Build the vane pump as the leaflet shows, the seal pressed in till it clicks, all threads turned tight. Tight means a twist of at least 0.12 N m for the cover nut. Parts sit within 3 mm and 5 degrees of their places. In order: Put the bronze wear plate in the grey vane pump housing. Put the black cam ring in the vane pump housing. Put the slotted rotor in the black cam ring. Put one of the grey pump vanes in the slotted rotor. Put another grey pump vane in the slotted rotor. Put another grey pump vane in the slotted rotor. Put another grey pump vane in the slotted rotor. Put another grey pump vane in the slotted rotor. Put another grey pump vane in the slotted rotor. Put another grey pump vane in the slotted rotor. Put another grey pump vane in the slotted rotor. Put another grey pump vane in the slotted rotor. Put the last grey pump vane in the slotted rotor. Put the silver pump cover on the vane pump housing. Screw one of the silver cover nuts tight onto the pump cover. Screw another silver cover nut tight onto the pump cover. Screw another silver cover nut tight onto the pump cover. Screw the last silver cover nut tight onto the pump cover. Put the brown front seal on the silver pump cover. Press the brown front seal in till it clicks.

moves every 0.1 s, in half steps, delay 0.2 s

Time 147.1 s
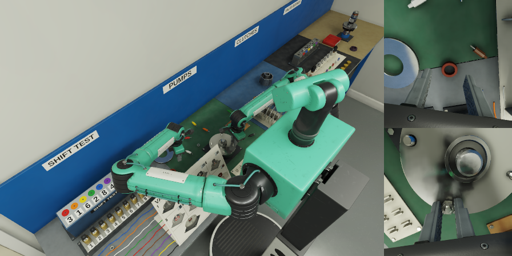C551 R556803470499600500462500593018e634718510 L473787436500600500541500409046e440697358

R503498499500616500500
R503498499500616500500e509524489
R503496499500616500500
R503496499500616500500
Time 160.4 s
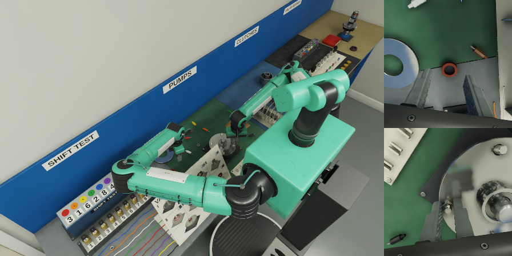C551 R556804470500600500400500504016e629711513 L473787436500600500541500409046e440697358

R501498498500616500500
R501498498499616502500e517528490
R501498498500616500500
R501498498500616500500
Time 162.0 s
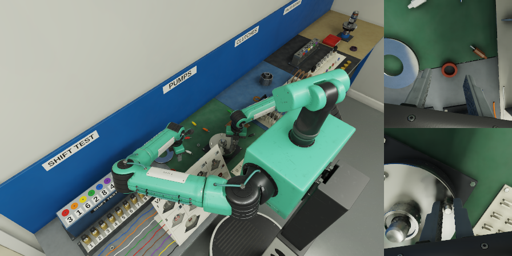C551 R556804470500600501597500475016e642735502 L474787436500600500541500409046e440697358

R498496499499546502500
R498496499502536501500
R499496497502530501500e496504499
R499498497500522500500
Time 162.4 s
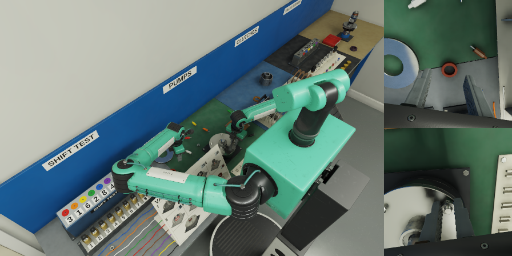C551 R556804470500600500576500435017e644739499 L474787436500600500541500409046e440697358

hold
hold
R498498499501500503514
hold
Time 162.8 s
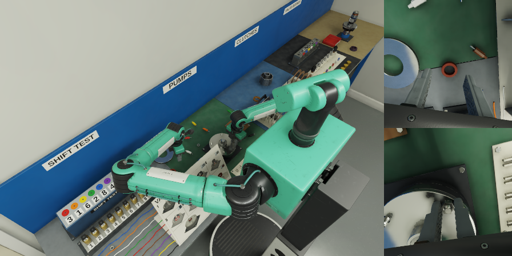C551 R556804470500600500566500424018e644739498 L473787436500600500541500409046e440697358

R501498498500500500500
hold
R501494496 L500498496500504500500
R501472498 L496496490500516500500
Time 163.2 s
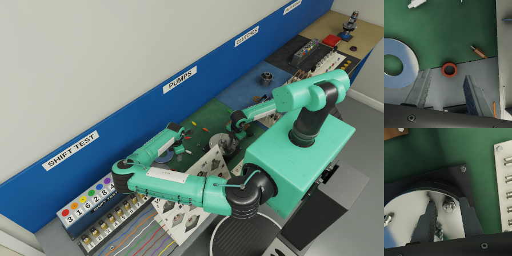C551 R556804470500600501565501424032e644739498 L473787436500600500541500409046e440697358

R499448497500498500500 L492492482500530500500
R489430500500490500500 L486490471500550500500
R476430501500478500500 L480488464499564502500
R451444504500460500500 L477486461499570502500
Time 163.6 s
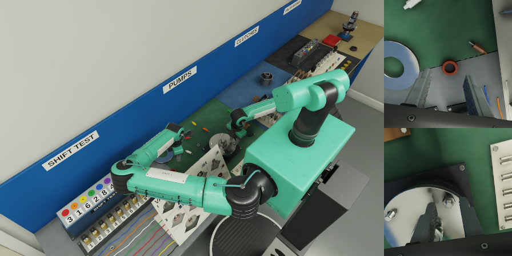C551 R555799470500600500566500425032e644738499 L473786435500600500530500405046e439697356

R433466505500444500500 L477486461498572499500
R423488508501434498500e417486514 L479488461498568499500e493478469
R421504509503430499500 L481488467500562500500
R419516508502430501500 L487488473500550500500
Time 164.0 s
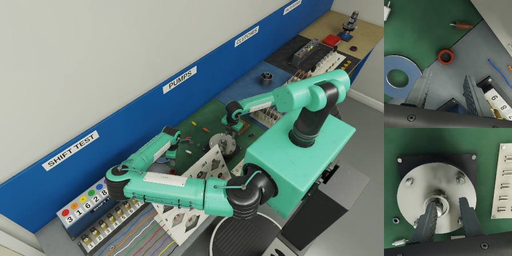C551 R546788471500600500583500445032e634734503 L468784427499600500482500402046e437693348

R420524506499430502500 L491492479498536499500
R421528509499430502500 L496496488500520500500
R420530511500430500500 L500498496500508500500
R421534509502430501500
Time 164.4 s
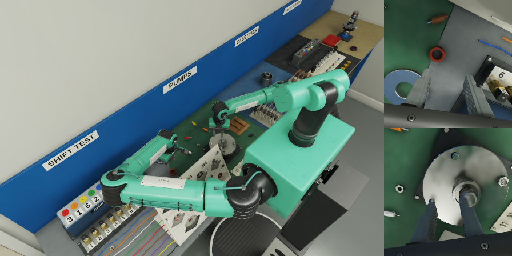C551 R529790473500600500600500492032e617733504 L465782422499600500448500415046e436690343

R422538507501432503500
R431540506499438502500
R441540506500448500500
R461538506502464501500
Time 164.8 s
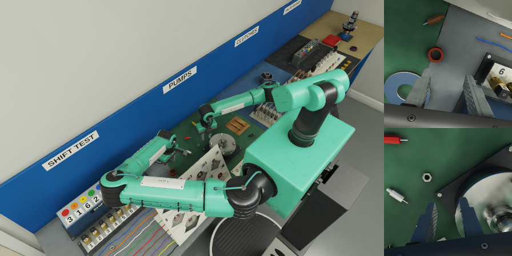C551 R512798476500600501591500541032e601732501 L464782421500600500445500417046e436690342

R478534502501478503500
R492522499
R500510500
R502502501500500500500
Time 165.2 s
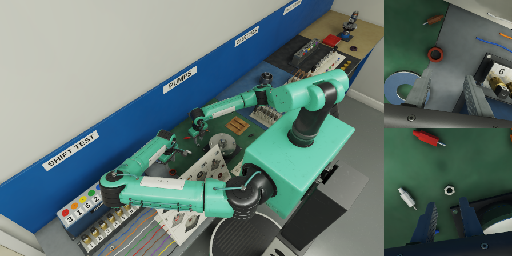C551 R502806477500600501576499565032e592733497 L464782421500600500445500417046e436690342

hold
hold
hold
hold
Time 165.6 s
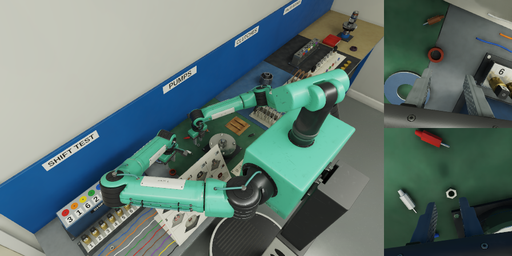C551 R502808477500600501575499566032e591734496 L465782421500600500445500417046e436690342

hold
R504498500
L504498500
R504498500
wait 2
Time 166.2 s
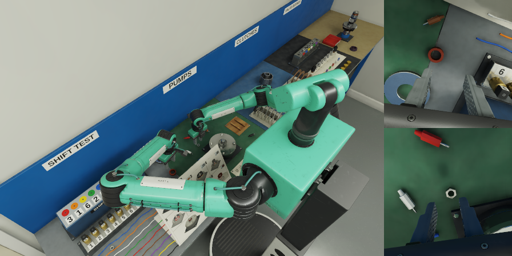C551 R502808477500600501575499566032e591734496 L465782421500600500445500417046e436690342

R506514502500496500500
R509532506500494500500
R507542503
R504540501
R503534499
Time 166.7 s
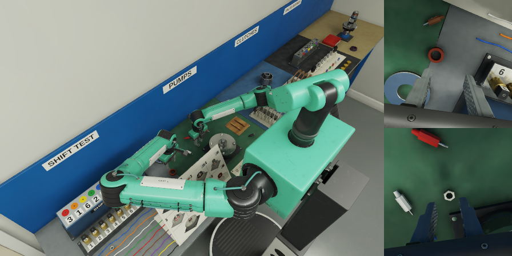C551 R503811478500600501574499568032e592735496 L465782421500600500445500417046e436690342

R503526499
R503514499
R503506499
hold
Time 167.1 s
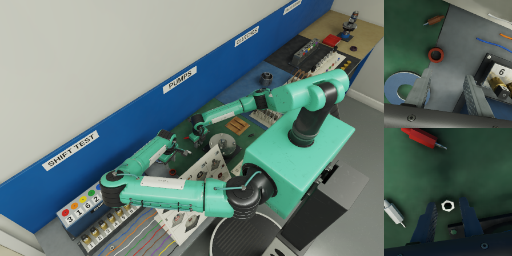C551 R503819478500600500573499568032e591738494 L465782421500600500445500417046e436690342

hold
hold
R502500501500500500468
hold
hold
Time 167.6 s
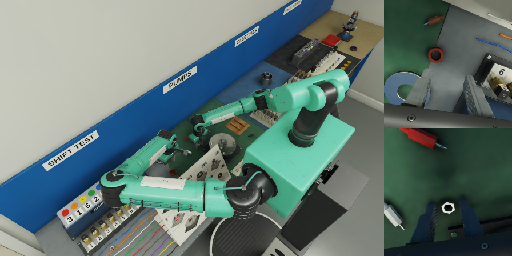C551 R503820478500600501573499568032e591738494 L465782421500600500445500417046e436690342

hold
R504496500
R504472500
R505444498500496500500
R513418490499484502500
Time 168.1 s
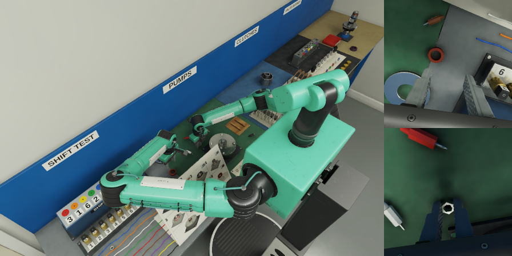C551 R503820478500600500573499568016e591738494 L465782421500600500445500417046e436690342

R526408483500470500500
R544420472500452500500
R555442464500436500500
R562464458500430500500e531470525
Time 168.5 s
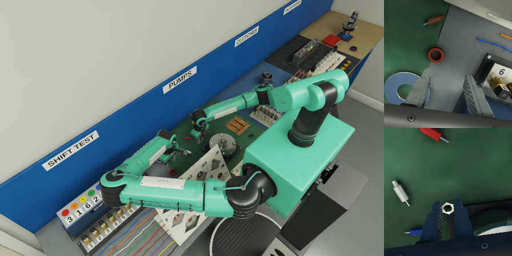C551 R506805476500600501566500575016e595732499 L465782421500600500445500417046e436690342

R565478457499428497500e528472522
R562488458499428497500
R562496458500426500500
R562498458500428500500
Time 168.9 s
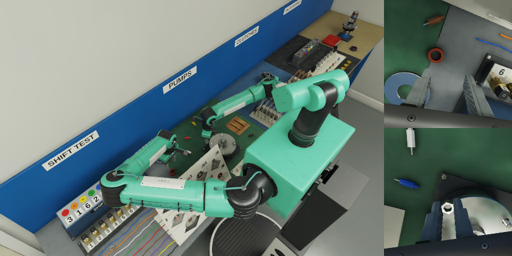C551 R518796468499600501523499597016e602725505 L465782421500600500445500417046e436690342

R564500459500428500500
R559504461499434497500
R551510465499440497500
R538514475500454500500
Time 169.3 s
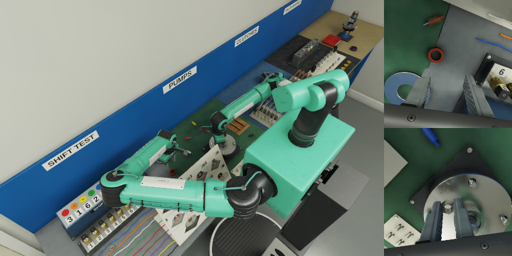C551 R530796460499600501471499596016e608722507 L465782421500600500445500417046e436690342

R526516483500470500500
R515512489500486500500
R507506494
R503502499
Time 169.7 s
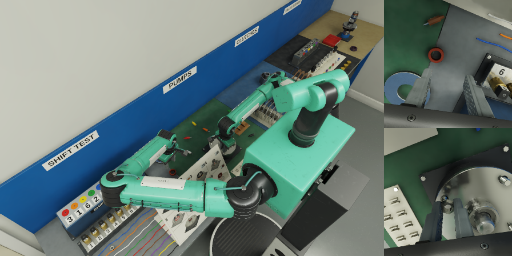C551 R538799454500600501440499580016e611722508 L465782421500600500445500417046e436690342

R502500501500500500500
hold
hold
R501500496
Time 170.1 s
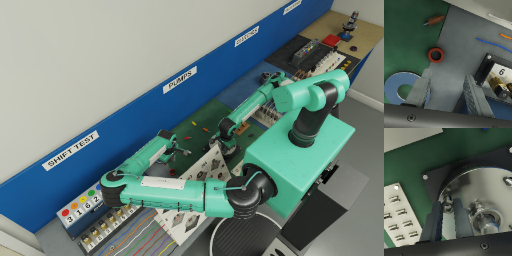C551 R539800454500600501438499579016e611722508 L465782421500600500445500417046e436690342

R500502496
R501506496
R503506499
R504506500
R506504500
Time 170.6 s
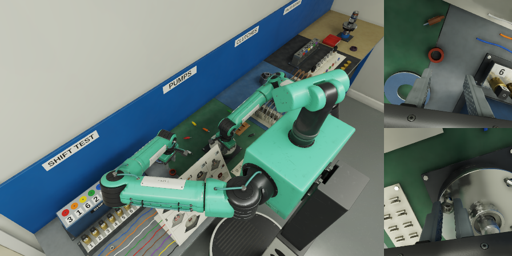C551 R539800453500600501438499579016e611723508 L465782421500600500445500417046e436690342

R504508500
R503510499
R503510499
R503504499
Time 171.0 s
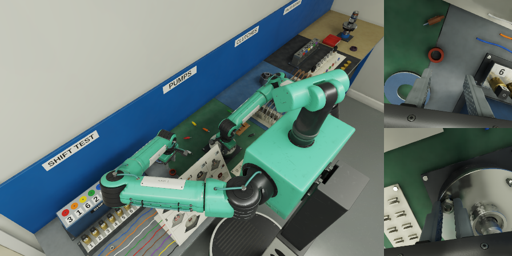C551 R539802453499600501438499579016e611723507 L465782421500600500445500417046e436690342

hold
hold
R503506499500516500500
R503506499500538500500e501510496
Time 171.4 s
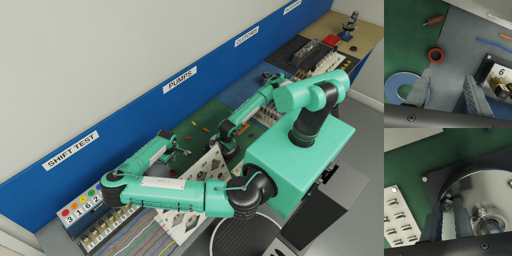C551 R539803453499600501438499579016e611724507 L465782421500600500445500417046e436690342

R503506499500570500500
R503506499500598500500
R503506499500614500500
R502506501500618500500
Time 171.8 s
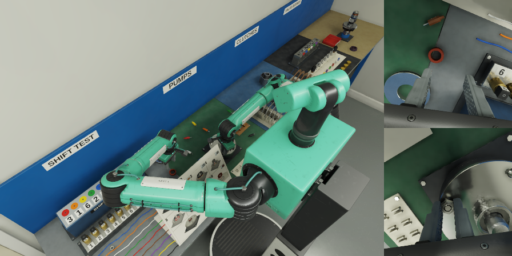C551 R539803453500600501461499592016e612726507 L465782421500600500445500417046e436690342

R502504501500618500500
R502504501500618500500e519538480
R502504501499618502500
R502504501499618502500
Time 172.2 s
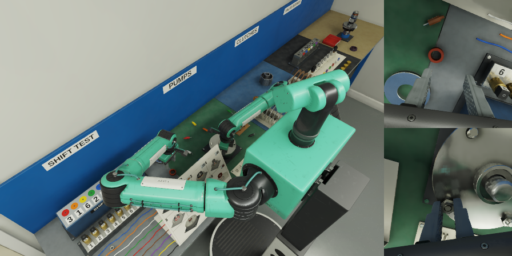C551 R539803453500600501541499591016e617735503 L465782421500600500445500417046e436690342

R502504501500618500500
R501504503500618500500
R501504503500616500500e516540470
R501504503500618500500
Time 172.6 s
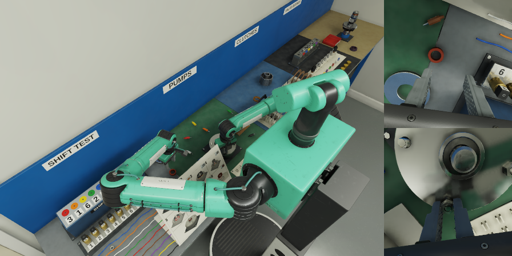C551 R539803453500600501595500531016e621743497 L465782421500600500445500417046e436690342

R501504503500618500500
R503504503500612500500
R503504503500578500500
R504504501500542500500
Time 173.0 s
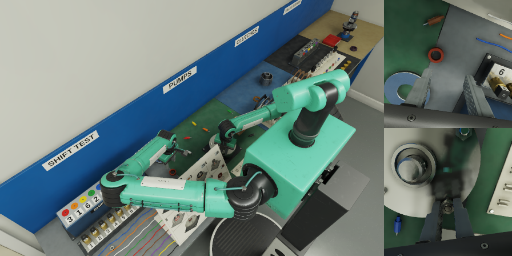C551 R539803453500600500587500450016e624752490 L465782421500600500445500417046e436690342

hold
R504502501500506500500
hold
hold
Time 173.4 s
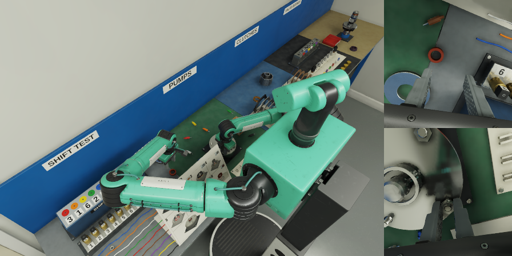C551 R539803453500600500563500422016e625756486 L465782421500600500445500417046e436690342

R504500501502484501511
R502496501502462501500e494480521
R502496501500430500500
R503496499500402500500
